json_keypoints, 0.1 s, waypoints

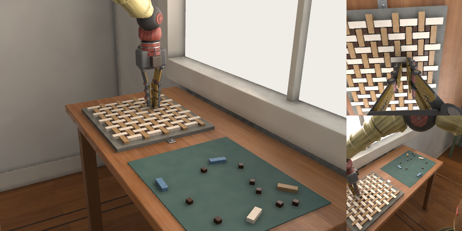R 808 110 48, 1 0 -100, 94 -33 1, 12. Camera -22 -734 469, 69 62 -38, 67 -74 0
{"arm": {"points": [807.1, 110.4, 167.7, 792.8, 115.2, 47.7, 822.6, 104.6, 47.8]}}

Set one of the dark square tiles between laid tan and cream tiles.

{"arm": {"points": [805.7, 109.6, 166.6, 792.6, 114.0, 46.5, 820.5, 104.5, 46.7]}}
